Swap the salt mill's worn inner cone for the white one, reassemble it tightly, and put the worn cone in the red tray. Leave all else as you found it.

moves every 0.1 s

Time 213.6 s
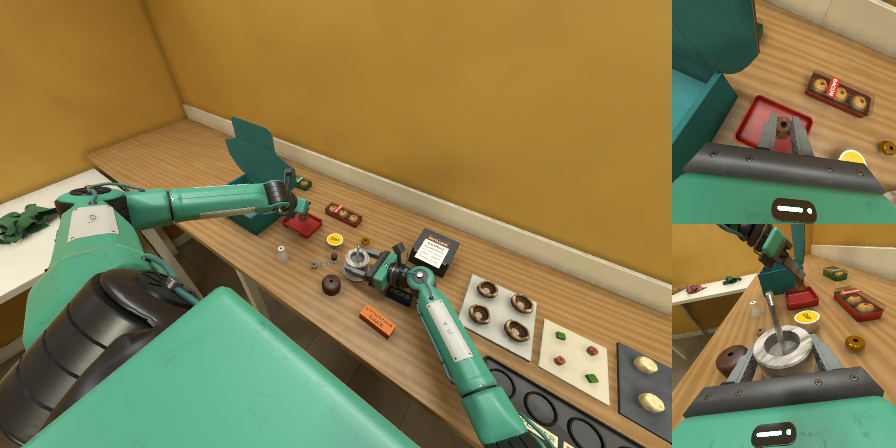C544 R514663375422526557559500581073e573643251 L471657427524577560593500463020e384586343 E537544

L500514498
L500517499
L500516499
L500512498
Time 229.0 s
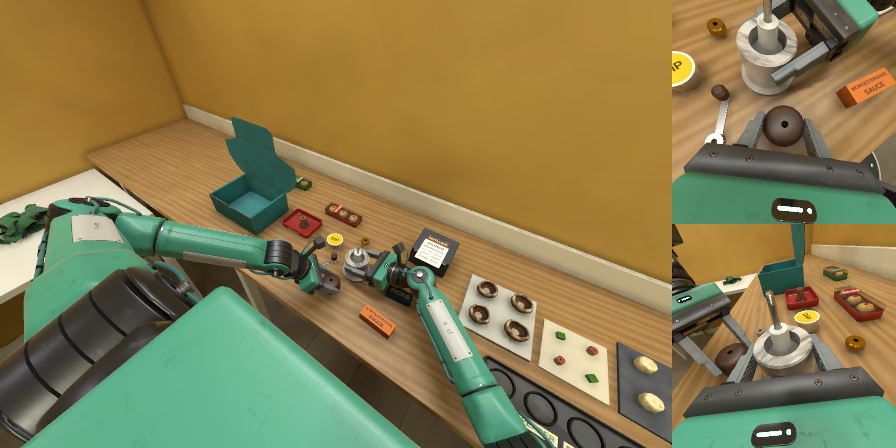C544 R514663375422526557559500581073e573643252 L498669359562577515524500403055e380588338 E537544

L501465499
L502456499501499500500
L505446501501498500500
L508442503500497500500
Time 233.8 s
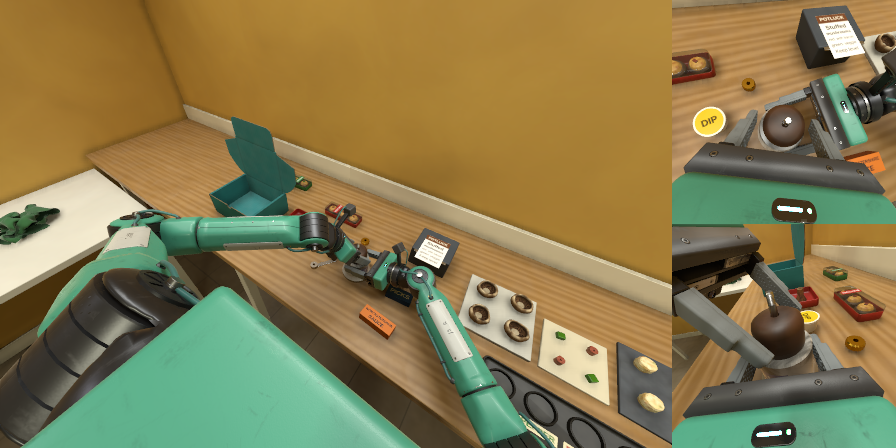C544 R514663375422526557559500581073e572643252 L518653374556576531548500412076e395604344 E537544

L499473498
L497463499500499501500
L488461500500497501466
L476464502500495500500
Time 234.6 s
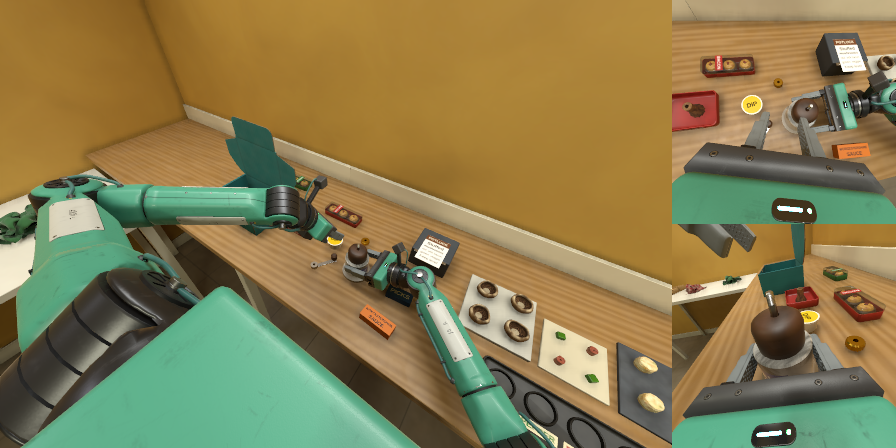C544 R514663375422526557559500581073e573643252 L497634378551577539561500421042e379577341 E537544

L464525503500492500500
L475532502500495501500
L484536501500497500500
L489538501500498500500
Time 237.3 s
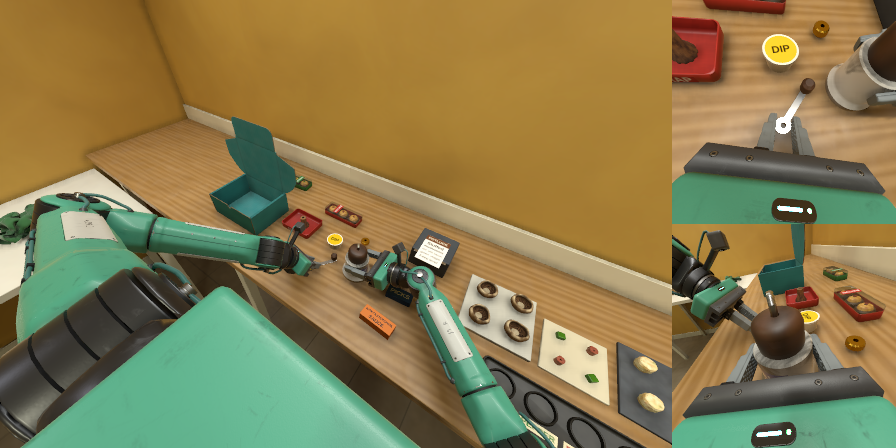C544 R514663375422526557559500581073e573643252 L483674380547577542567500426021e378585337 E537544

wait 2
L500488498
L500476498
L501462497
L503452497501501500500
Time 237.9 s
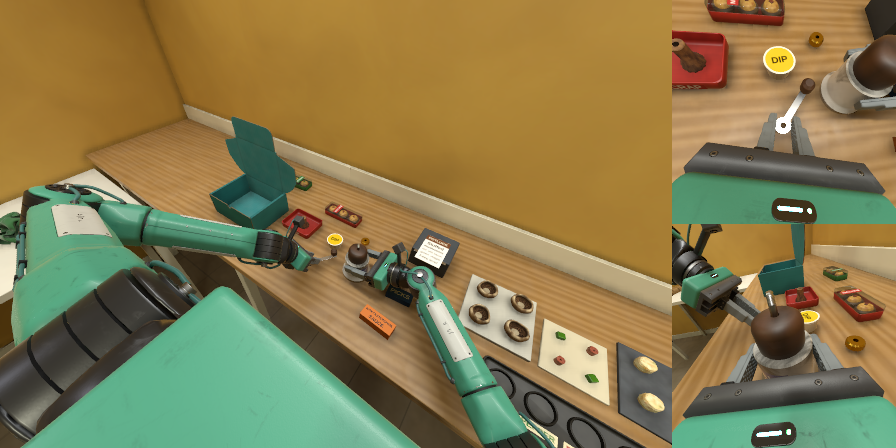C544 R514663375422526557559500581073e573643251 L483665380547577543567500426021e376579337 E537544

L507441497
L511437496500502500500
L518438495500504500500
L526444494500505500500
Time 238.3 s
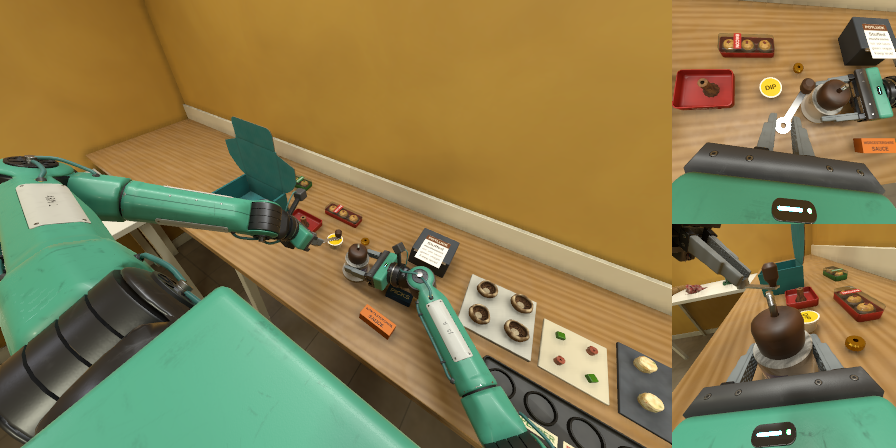C544 R514663375422526557559500581073e572643252 L488641379549577541565500424021e375566338 E537544

L536460493501507500500
L543476492501508500500e521547517
L547491492501508499500e531554520
L548501491500508499500e537552520
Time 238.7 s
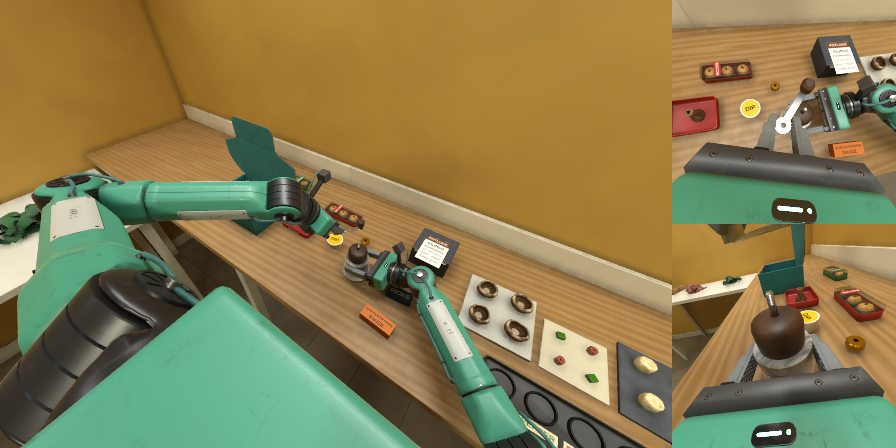C544 R514662375422526557559500581073e573643252 L504629377553577536556501417021e383582344 E537544

L540510491500508499500
L529514494501506500500
L516515496501503500500
L508515497
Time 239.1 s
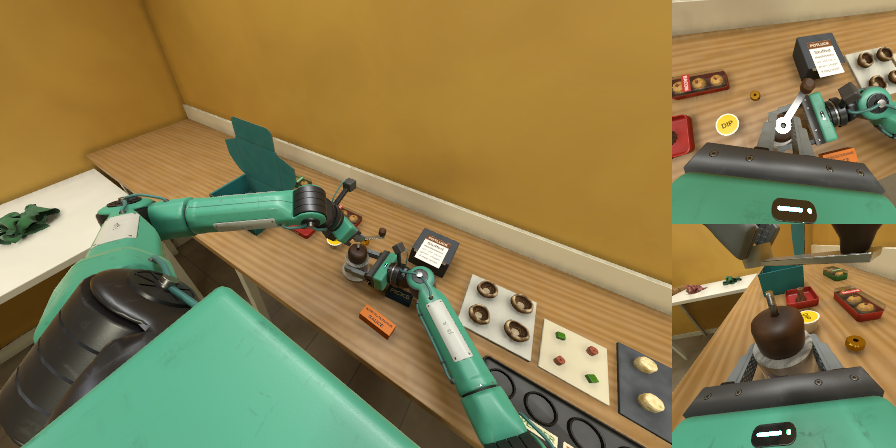C544 R514663375422526557559500581073e572643251 L517635374556577531548501413021e394597347 E537544

L502509497
hold
hold
hold
L500499499
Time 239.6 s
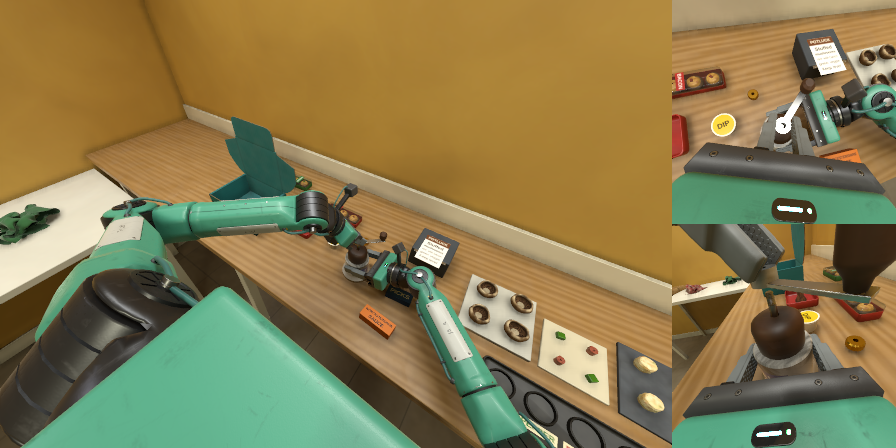C544 R514663375422526557559500581073e572643251 L518638374556577531548501413021e394598347 E537544

L500500499
L500502498
L500503498
L500504498
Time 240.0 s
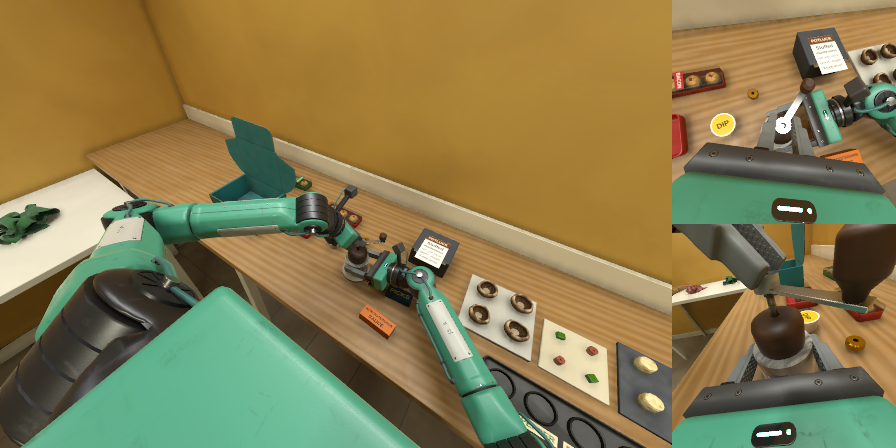C544 R514663375422526557559500581073e572643251 L518639374556577531549501413021e394598347 E537544

L500504498
L500503498
L500503498
L501503498
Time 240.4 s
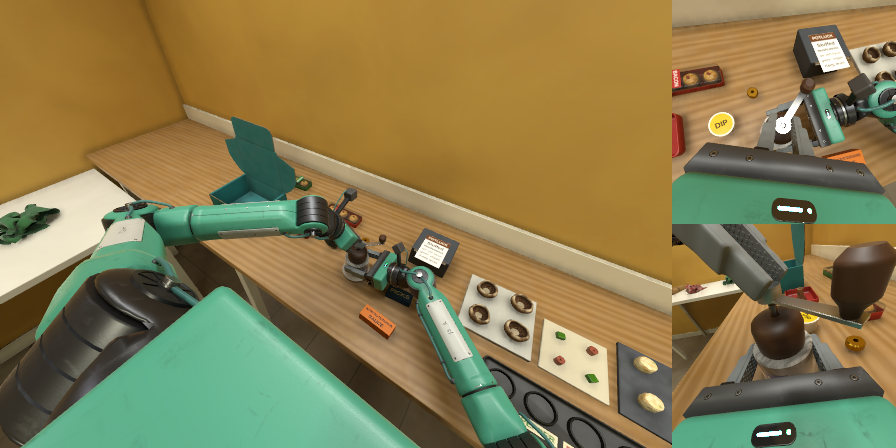C544 R514663375422526557559500581073e572643252 L518641374556577531548501413021e394599347 E537544

L501504498
L500503498
L500503498
L500503498
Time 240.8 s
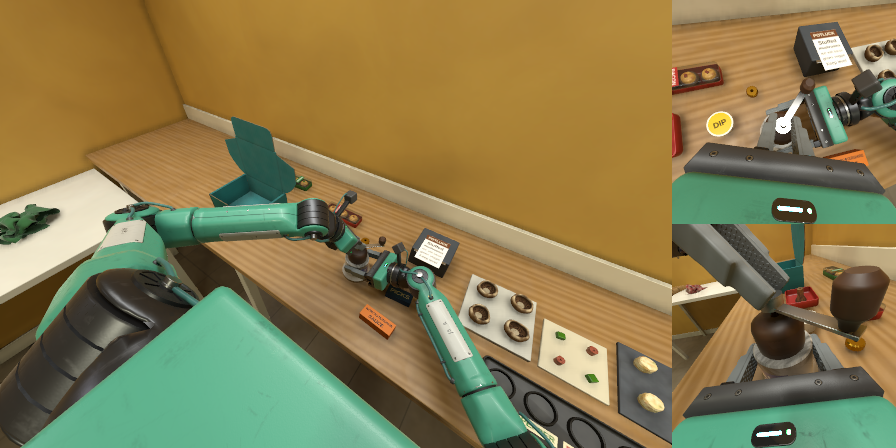C544 R514663375422526557559500581073e572643252 L518643374556577531549501413021e394600346 E537544

L500504498
L500504498
L500503498
L500501498
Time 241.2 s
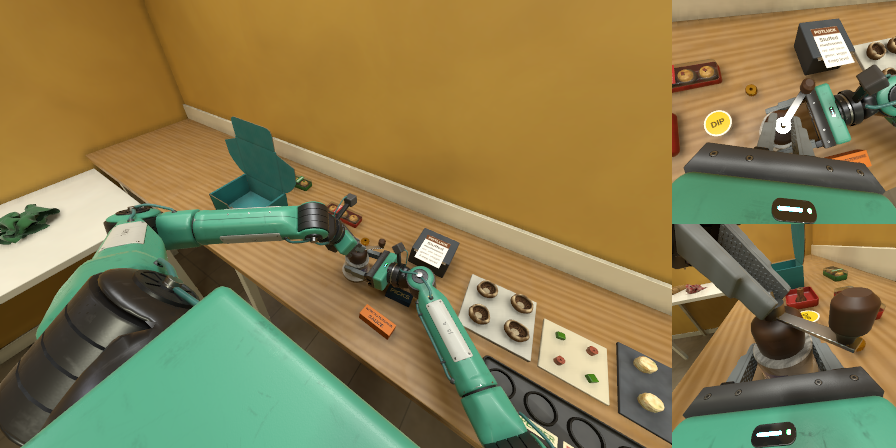C544 R514663375422526557559500581073e572643251 L518645374556577532549501413021e394601346 E537544

L500500498
L500500498
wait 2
L500500498500500500521
hold
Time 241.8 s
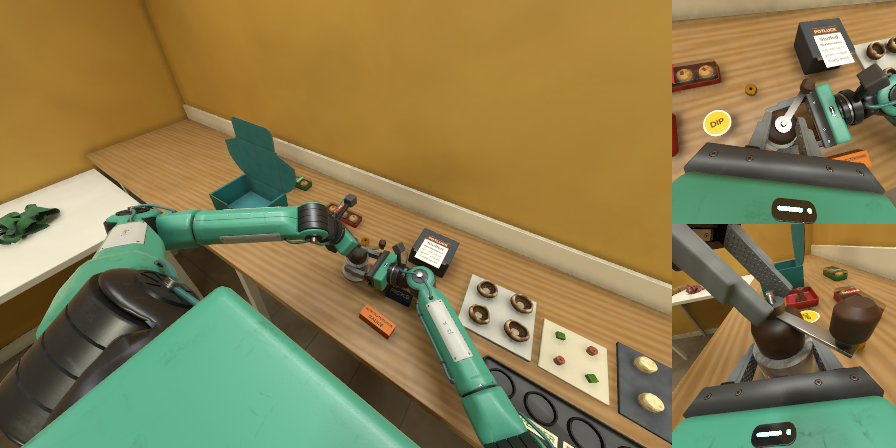C544 R514663375422526557559500581073e572643252 L518646374556577531549500413042e394601346 E537544

hold
hold
L500494499
L500485499
L501477504498496503500
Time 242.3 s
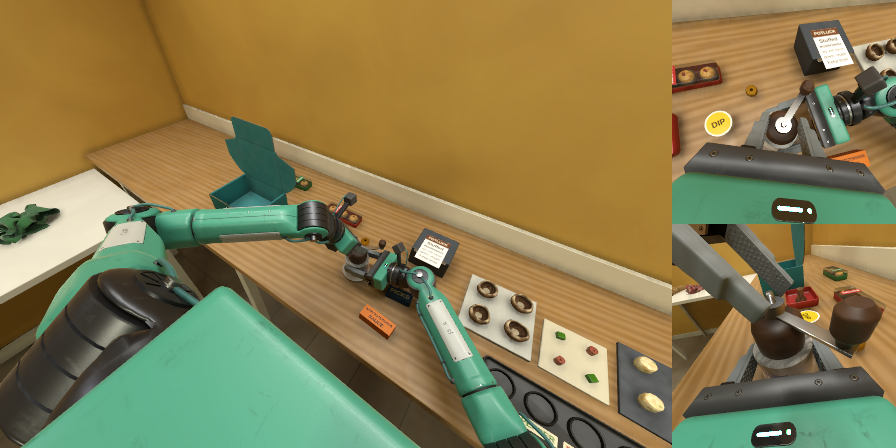C544 R514663375422526557559500581073e572643251 L518643374556577531549500413042e394600346 E537544

L503474511496488506500
L505478521492479510500
L506485529488471514500
L508492533484466515500
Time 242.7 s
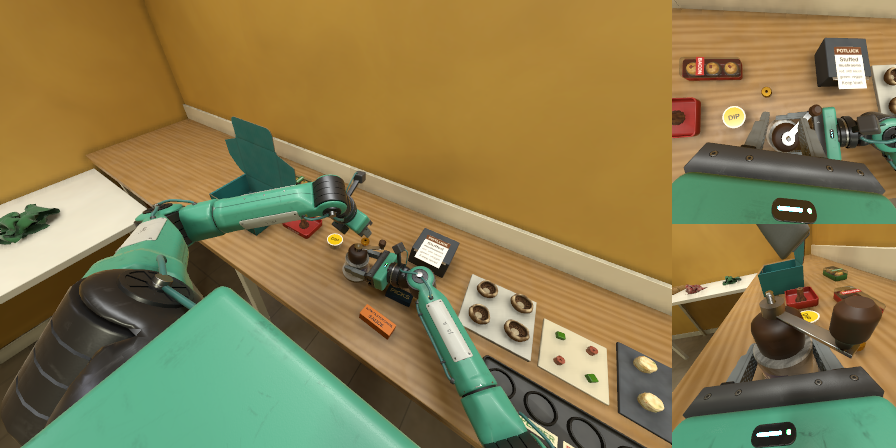C544 R514663375422526557559500581073e572643252 L520635382536587534570499428042e409605353 E537544

L509498534481463514500
L509507532479463512500
L510518530479465509500
L509528524482470505500
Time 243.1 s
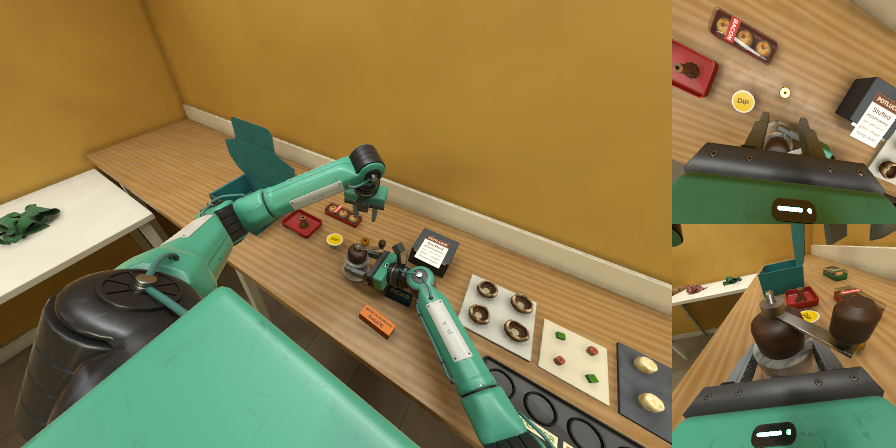C544 R514663375422525557559500581073e572643251 L524638396505598517596500472042e434609360 E537544

L507534517486477503500
L504537511491485501500
L503538507495490500500
L502538503497494500500
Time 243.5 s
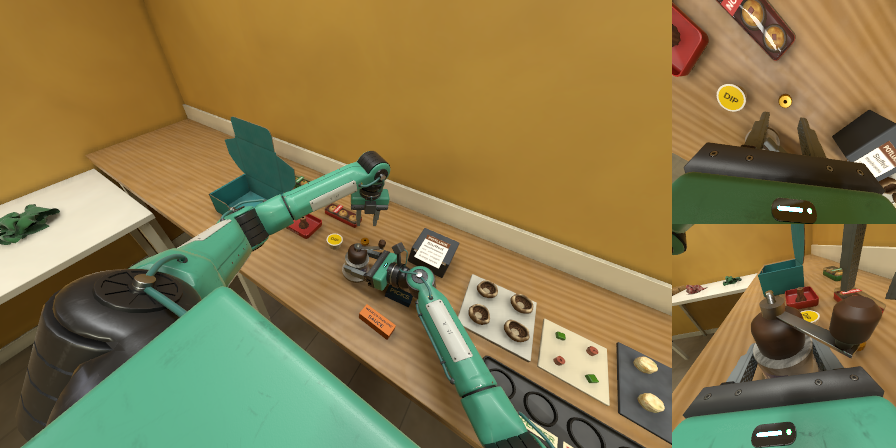C544 R514663375422526557559500581073e572643251 L526653402500600501600500497042e443613358 E537544

L502537501498497500500
L501531500
L500523499501499500500
L500512499
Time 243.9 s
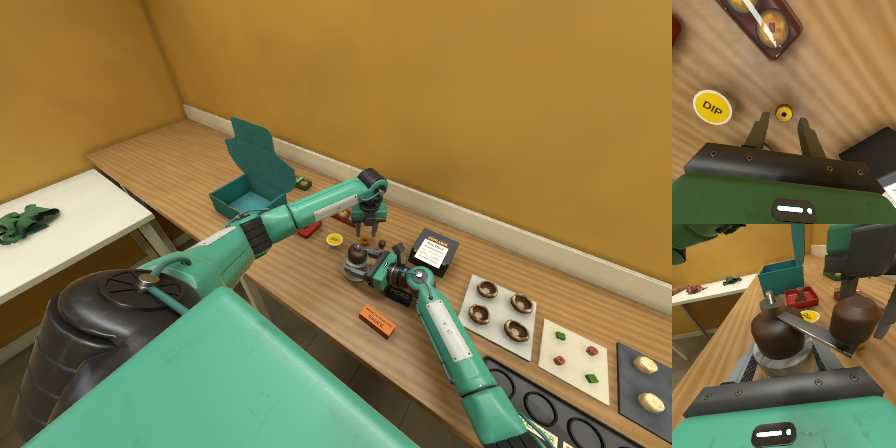C544 R514663375422526557559500581073e572643251 L527667402499600499600501500042e445617356 E537544

L500504499
hold
hold
L500498498
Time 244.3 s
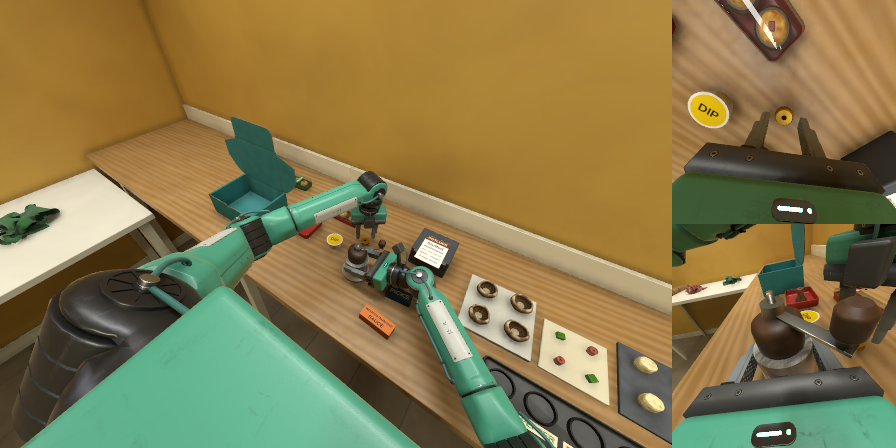C544 R514663375422526557559500581073e572643251 L527668403500600500600500500042e445618356 E537544

L500502498
L500510498
L500515498
L500514498
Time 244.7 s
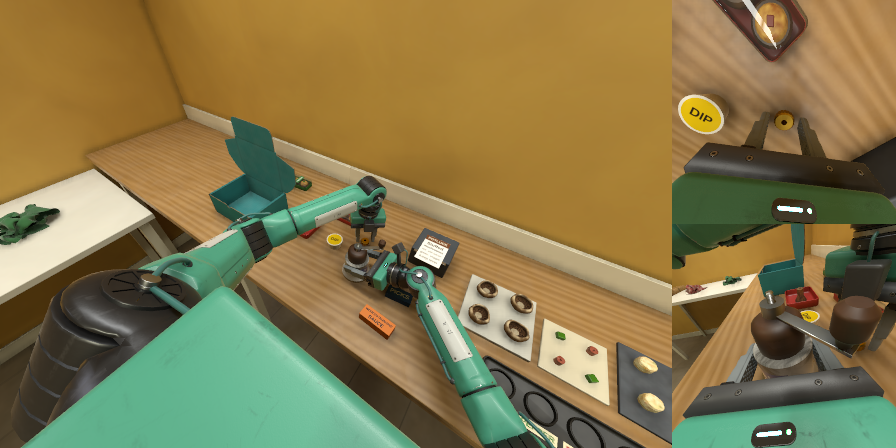C544 R514663375422526557559500581073e572643251 L527673402500600500600500501042e445619355 E537544

L500509498
hold
L501500499500500499479
hold
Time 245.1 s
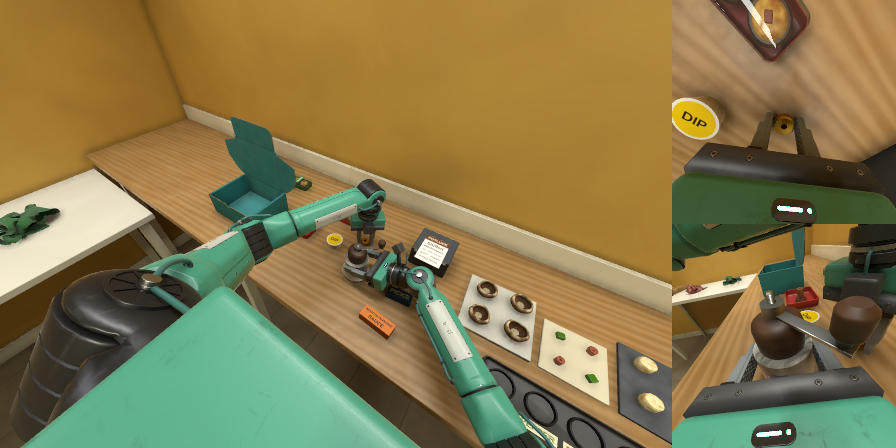C544 R514663375422526557559500581073e572643251 L527675403500600500600500501029e445620355 E537544

L500499498500500500500
hold
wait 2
L500488498500500500490
L500476498
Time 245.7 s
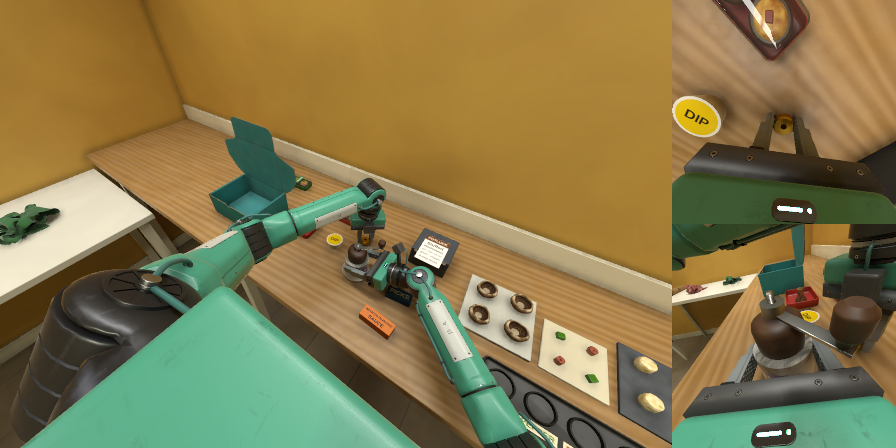C544 R514663375422526557559500581073e572643251 L527673402500600500600500501029e445619355 E537544

L500460498500498500500
L498450494500496500500
L497440489500492500500
L495438483500486500500e494483510
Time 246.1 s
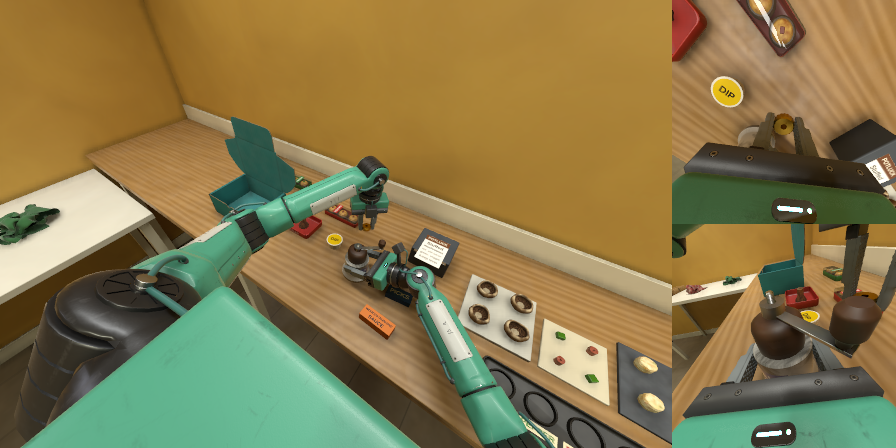C544 R514663375422526557559500581073e572643251 L526652400500600500600500509029e443614358 E537544

L492445474500476500500e487478511
L489456466500468500500e479473511
L487472458499461500500e473472509
L485486453499457500500e471475506
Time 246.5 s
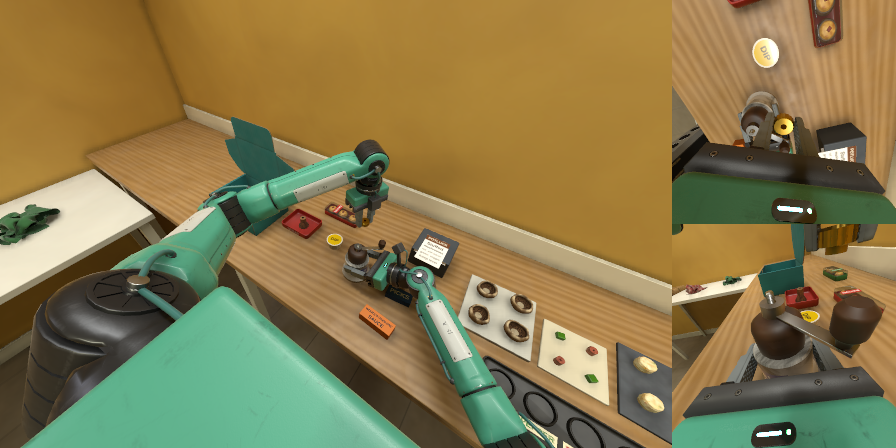C544 R514663375422526557559500581073e572643251 L521636386500600501584500554029e434604362 E537544

L486497456499459500500e476488500
L488501463499465499500e484502495
L492507473499475499500e490508494
L496509483499485500500
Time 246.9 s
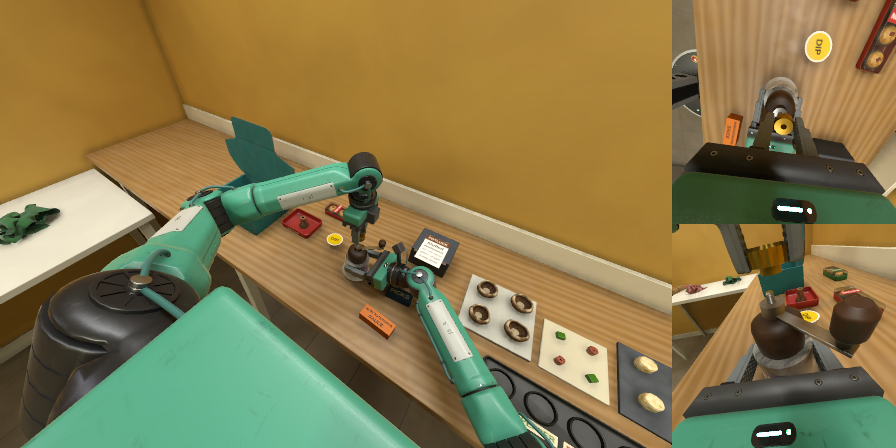C544 R514662375422526557559500581073e572643251 L517638373500600500553500585029e426602361 E537544

L499506492
hold
L500499498
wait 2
L500500498
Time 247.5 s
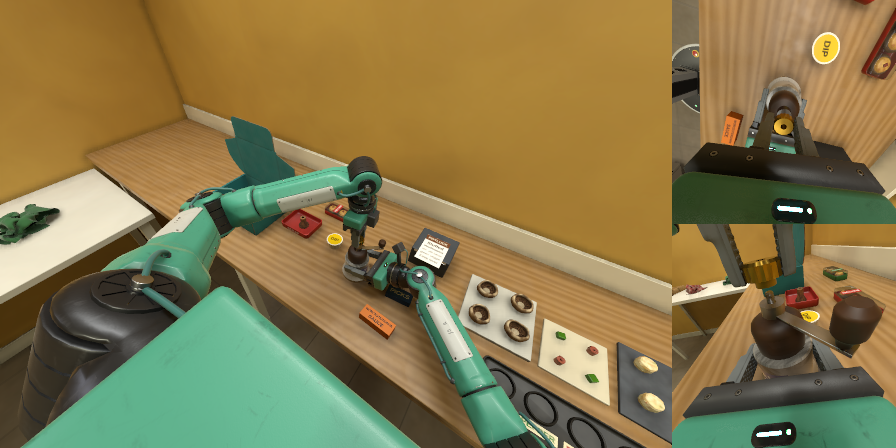C544 R514662375422526557559500581073e572643251 L516639373500600500551500586029e425603361 E537544

L500501498
L500502498
L500502499
L500502499
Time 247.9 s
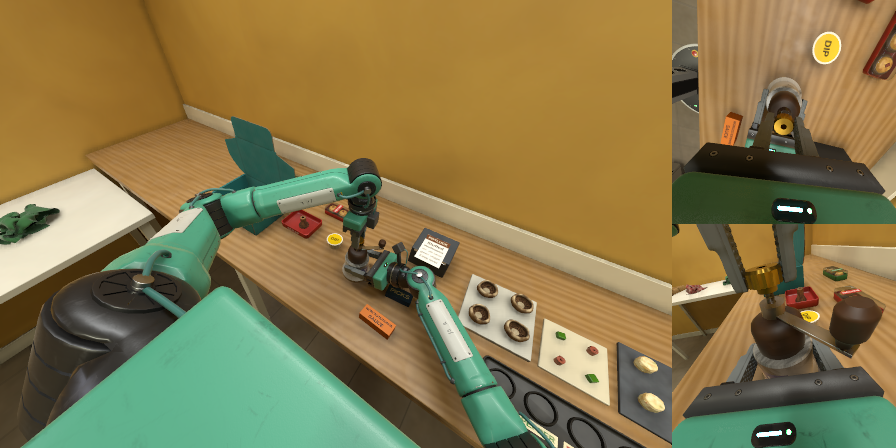C544 R514662375422526557559500581073e572643251 L516640373500600500551500586029e425603360 E537544

L500502498
L500503498
L500503498
L500502498
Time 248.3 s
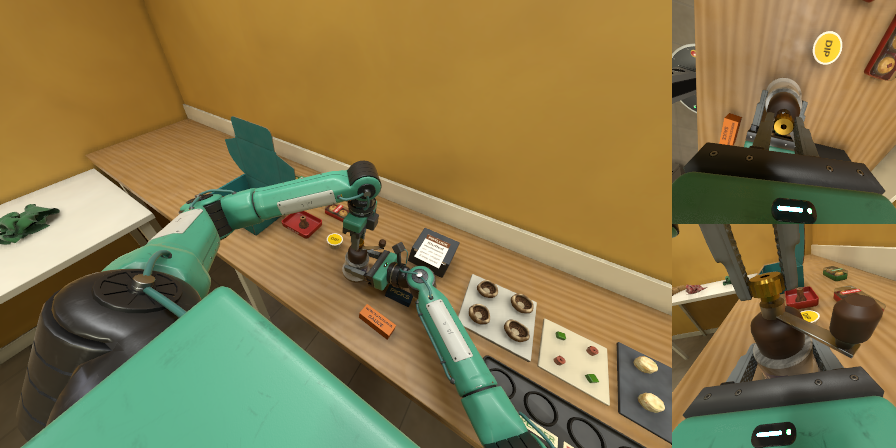C544 R514662375422526557559500581073e572643251 L516642373500600500551500586029e425604360 E537544

L500501498
L500502498
L500498498
hold
hold
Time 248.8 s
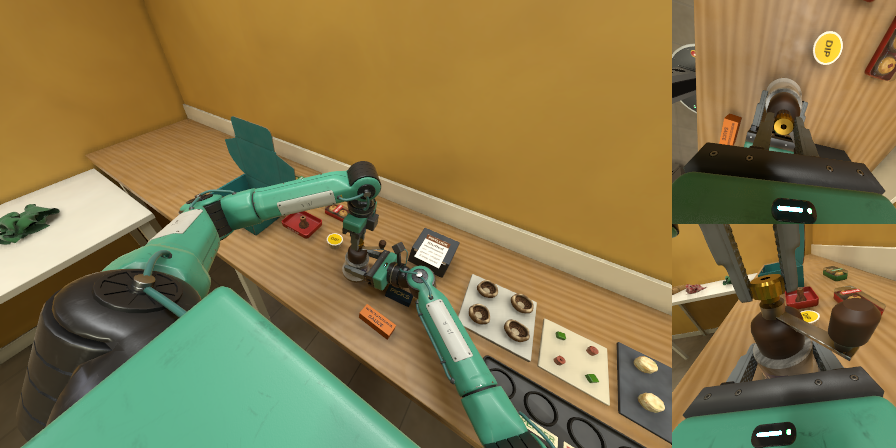C544 R514662375422526557559500581073e572643251 L516642373500600500551500586029e425604360 E537544

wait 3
L501499498
L501499498500502500500
L500500498500513500500
L500500498500526500500
L500500497500540500500
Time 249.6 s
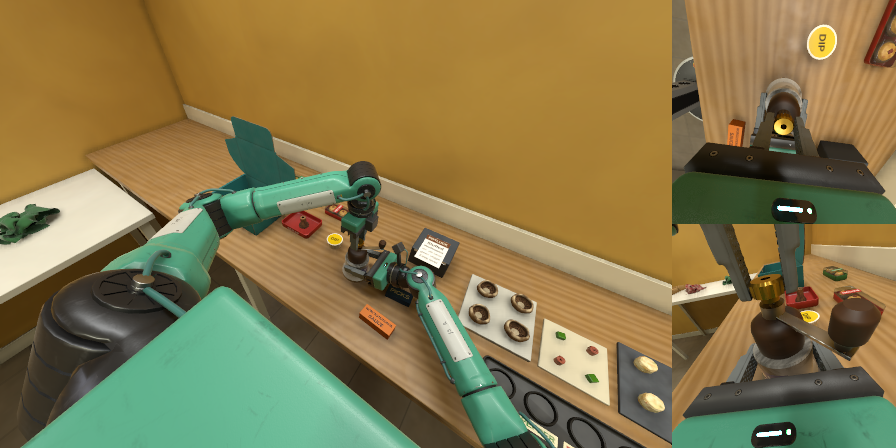C544 R514662375422526557559500581073e572643251 L516642373500600500565500576029e425603360 E537544

L500500497500549500500
L500500497500554501500
L500500497500555501500
L500500497500555501500
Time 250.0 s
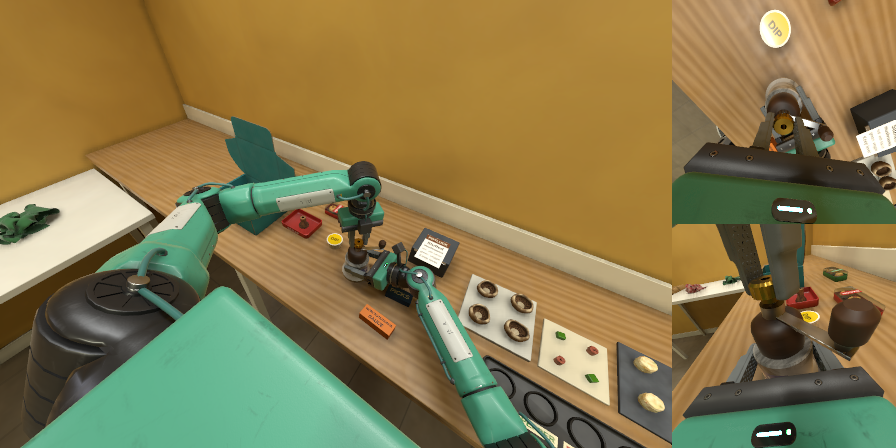C544 R514662375422526557559499581073e572643251 L517642373500600500599500513029e424599362 E537544

L499500497500555501500
L499500497500555501500
L499500497500555501500
L498500497500555501500
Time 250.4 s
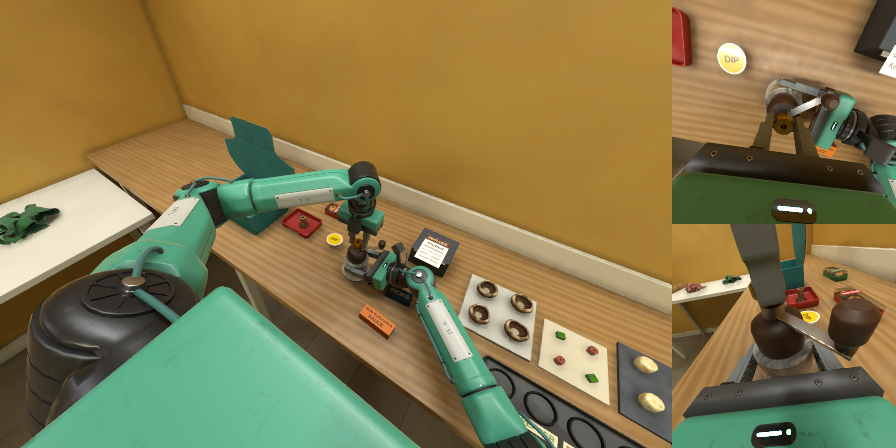C544 R514662375422526557559499581073e572643251 L517642373501600500579500439029e423596363 E537544

L498500497500555501500
L498501497500555501500
L498501498500556501500
L498501498500556501500
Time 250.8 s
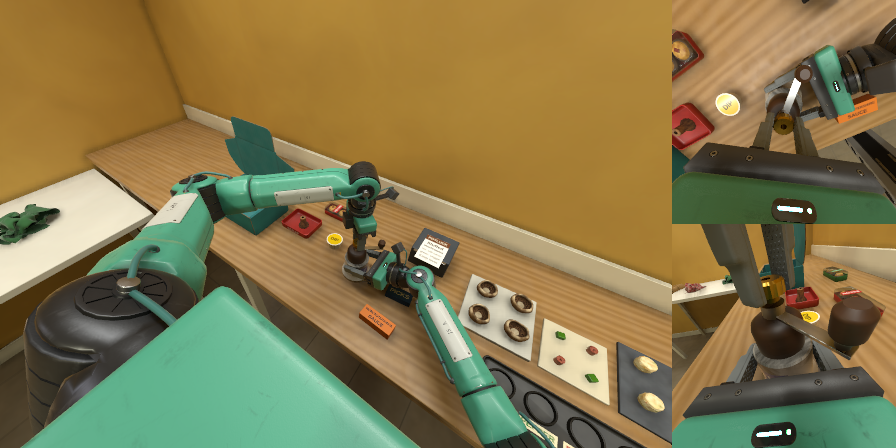C544 R513662375422526557559499581073e572643252 L517642373501600500513500401029e423593364 E537544

L498501498501555501500
L498501498501555501500
L498501499501555501500
L498501499501555501500
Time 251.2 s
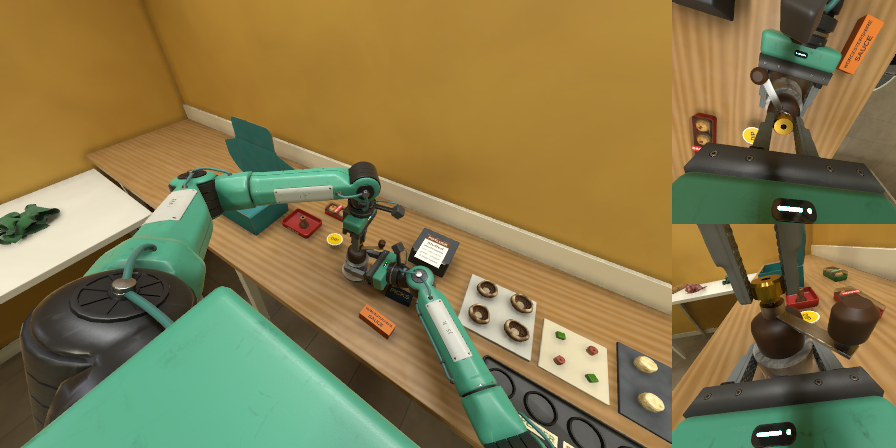C544 R514662375422526557559499581073e572643252 L517642373501600499439500421029e423591365 E537544

L498501499501555501500
L498501499501554501500
L499501499501554501500
L499501499501555501500
